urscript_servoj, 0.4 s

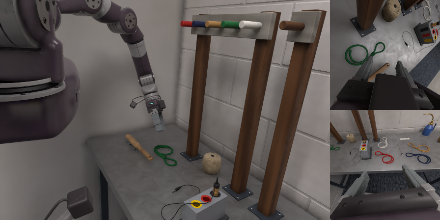R joints 109 57 49 106 -94 -48 133, 195 -307 208, 83 14 -54, 23 -97 10, 94. L joints 29 71 25 60 -131 -43 79, 484 293 145, 15 -50 -85, -52 -77 36, 67. Torso joints 924. Base. Camera 130 -563 546, 37 87 -32, 92 -38 5
servoj([1.8977, 0.9979, 0.8600, 1.8556, -1.6366, -0.8372, 2.3243]) # right
rq_move(0) # right
servoj([0.5076, 1.2325, 0.4430, 1.0497, -2.2855, -0.7490, 1.3788]) # left
rq_move(73) # left
set_torso([0.924])
set_base([0.000, 0.000, 0.0000])

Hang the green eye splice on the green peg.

servoj([0.5008, 1.3369, 0.4071, 0.9238, -2.3763, -0.7473, 1.1694]) # left
set_base([0.000, 0.000, 0.0003])
